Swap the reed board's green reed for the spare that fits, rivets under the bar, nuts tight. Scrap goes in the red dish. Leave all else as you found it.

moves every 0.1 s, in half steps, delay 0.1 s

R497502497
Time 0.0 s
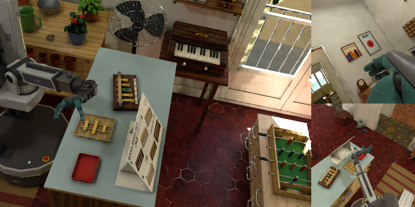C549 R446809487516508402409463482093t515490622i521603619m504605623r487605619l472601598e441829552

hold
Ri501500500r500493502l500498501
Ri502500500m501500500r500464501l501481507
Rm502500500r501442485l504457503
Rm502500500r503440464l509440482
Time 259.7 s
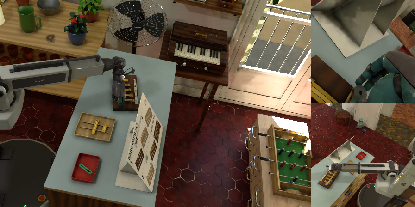C549 R502876574500600500520500402024t517527622i524566623m505566623r492529565l483531556e468824592

R496502502500414500500t501498500i500503500m500503500
R496500502500398500500t500497500i500503500m500504500
R497500500501394498500t500497500i500502500m500502500
R497502500501392498500t499498500m500502500r500500503l499500504
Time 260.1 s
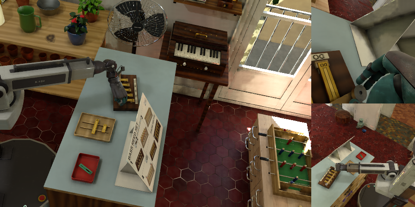C549 R502877574499600500577501436029t518525622i524569622m505570623r492529565l483531556e454824581

R496502502501392498500t498499500i500502500m501502500l499500505
R497500500501392498500r499502509l499501509
R498498499503400497500l500500505
R500498500503436497500i500501500r499501505l501500506
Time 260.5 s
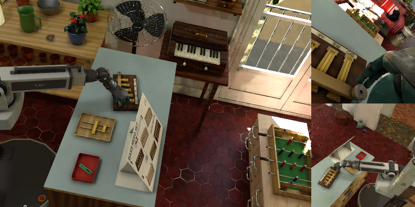C549 R502877574499600499600501506032t516524622i524570623m506572623r492530573l482531564e449823564

R499498502503476497500r500501503l500500505
Rt499500500r500501503l500501502
Rr500501503l500501502
Rt499501500i500501500m500498500l500501503
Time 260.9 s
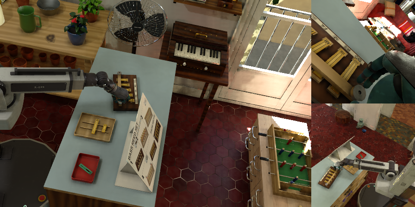C549 R502876574500600500599500517032t515524622i524571623m506572623r492531577l482532568e449823561

Rt500505500i500497500m500495500l500501503
R497502503500502500500t500508500i500494500m500494500
Rt500504500i500491500m500495500
R497502503500504500500t500498500i500496500m500495500
R499502502500506500500t500501500i499500501m500498500
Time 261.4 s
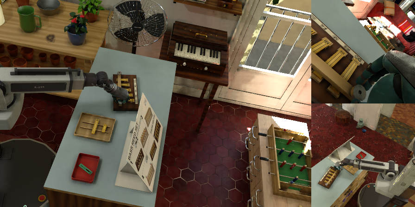C549 R502876574500600500599500516023t515528622i524565623m506566623r491532579l482532570e449823562

R499502502500512500500t501508498i499499500m500497499r500499498l500500499
R496502502500522500500t502515496i499495499m500494497r500499496l501499496
R497502503500538500500
R497502503498560499500t502513496i499493498m500493497r500499496l502499496
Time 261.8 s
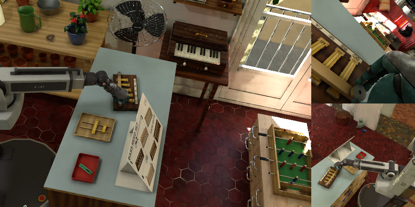C549 R502877574500600500600500504021t514529622i524565623m506565623r492531576l482532568e448824565

R497502503498580499500r500499496l502500496
R497502503497592500500t505515496m499491497r500499496l501500496
R499500504499594502500t507516495i498492498m499490497r500499496l501499496
R499500504498594499500t510517495i498491498m499490497r500499496l500499496
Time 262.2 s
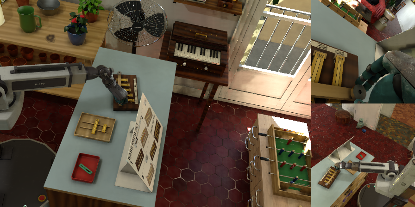C549 R502877574500600500586500449019t509531621i524565623m506564622r492530572l484531562e452824579

R499502504498594499500t513518494r500499496
R501502506499594502500m500492497r500499496l500500498
R501502506499588502500t513518494i498491498r500499496l500501498
R499502504499556502500
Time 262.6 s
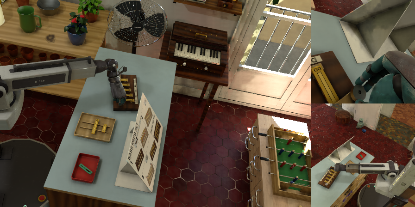C549 R501877574501600501536500407018t508531621i524564623m506563623r492528568l483530558e465824591

R499502504499522502500t516518494m499490496r500500497
hold
R502502504
Rt512513496i498492498m500494498
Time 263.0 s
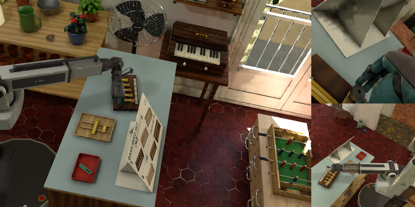C549 R501877574500600500520499402017t508532621i524565623m506562622r492528565l483531557e467825592

Rt504504499i499497499m500499499
Rt500499500i500501500m500501500r500500501
Rm500501500r500500501
Rt502499500i500501500m500501500r500499500
Ri500501500r500500499
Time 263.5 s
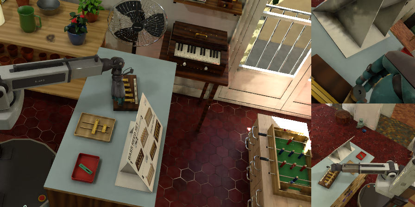C549 R501877574500600500519499402021t506529621i524566623m505564623r492528566l483531557e468825592

R500502503502500501500t502498500i500503500m500502500
Rt504493500i500506500m501507500r500501503l500500503
Rt506489500i500509500m501512499l500500504
Rt505489501i500511500m501513500r499502506l499500509
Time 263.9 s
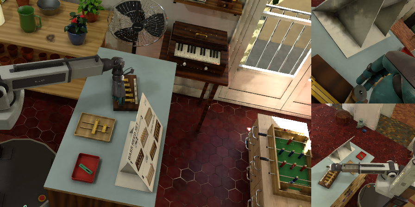C549 R502877574500600500519500402031t510525621i524571623m506569623r492528568l483531558e468824592

R496500502t503490501i500511500m500511500r499501505l499500505
Rt502491500i500510500m500509500l500500506
Rt501494500i500505500r500501503l500500505
Rr500501503
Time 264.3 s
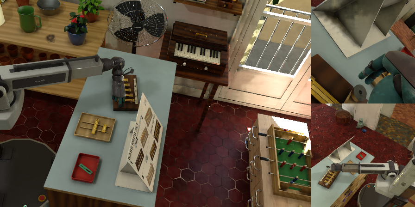C549 R502877574500600500519500402057t514512622i524584623m506584623r491530574l482531566e468824592

Rr500501503l500501502
Rr500501502l500501502
R499498502
R499478502498498499500l500501502
R500456503495494496500
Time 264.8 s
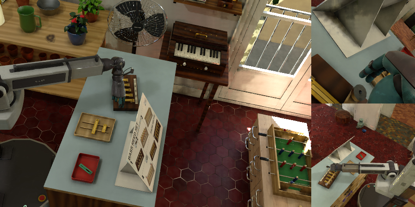C549 R502876574500600500519500402060t514511622i524585623m506585623r491531578l482531569e468823592

R509438502489478486500
R520436498480462474500
R531444494476446463500
R539458490477438456500
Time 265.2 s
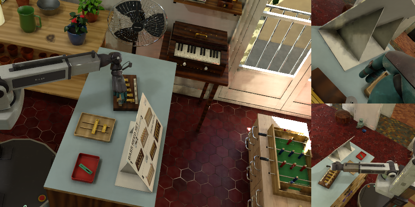C549 R505863573513599492537487408060t514510622i524585623m506585623r491531578l482532570e459817592

R540468486480434448500t501500500
R540470486487432443500
R538472485494430441500
R535472485500432443500
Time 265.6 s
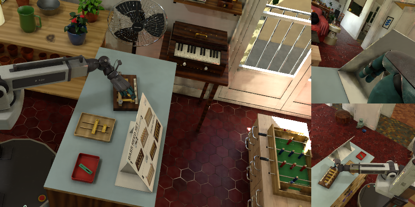C549 R516855570551586495565458436060t515510622i524585623m506586623r491531578l482532570e445824576

R528478487505442453500
R523484490507454462500
R512496494506470477500
hold
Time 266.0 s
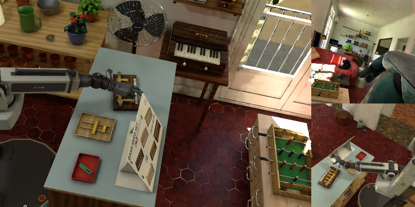C549 R523850568572566520568438461060t515510622i524585623m506586623r491531578l482532570e442831560

hold
hold
hold
hold
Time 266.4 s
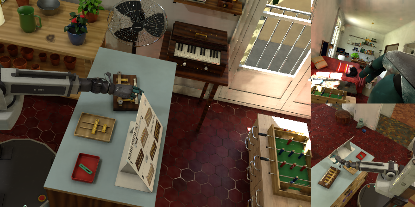C549 R523850568573565523568437462060t515510622i524585623m506586623r491531578l482532570e442832559

hold
hold
hold
hold
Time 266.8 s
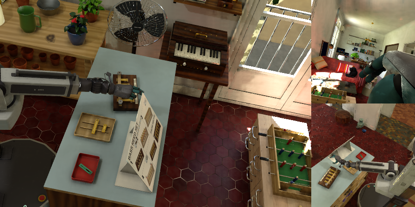C549 R523850568573565523568437462060t515510622i524585623m506586623r491531578l482532570e442832559

hold
hold
hold
hold
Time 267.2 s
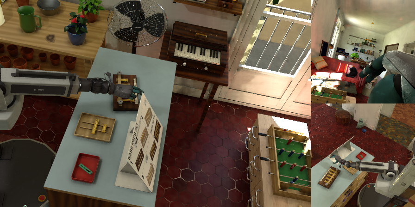C549 R523850568573565523568437462060t515510622i524585623m506586623r491531578l482532570e442832559

done
